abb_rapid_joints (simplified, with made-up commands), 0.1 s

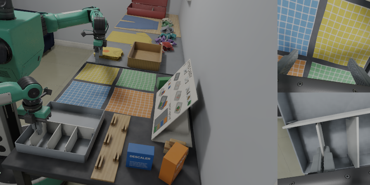R joints 76 96 -81 141 -94 85 -40, 330 -403 869, 1 0 -100, 100 -9 1, 3. L joints 96 47 -84 122 99 -97 76, 468 178 966, 0 0 -100, 0 100 0, 110. Torso joints 538. Base. Camera 703 -1055 1523, 2 84 -53, 99 4 11
T_ROB_R: MoveAbsJ [76.0,95.8,-81.0,140.8,-93.7,85.4,-39.7], v10, fine, tool0;
T_ROB_R: g_MoveTo 3.1;
T_ROB_L: MoveAbsJ [95.9,47.1,-84.0,122.0,98.9,-96.6,75.7], v10, fine, tool0;
T_ROB_L: g_MoveTo 110.0;
Set_torso [538.1];
Set_base [0.0,0.0,0.0];

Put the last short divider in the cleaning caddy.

T_ROB_R: MoveAbsJ [75.4,95.7,-81.6,140.7,-94.6,84.6,-39.6], v30, fine, tool0;
T_ROB_R: g_MoveTo 0.1;
Set_base [-0.1,0.1,0.0];
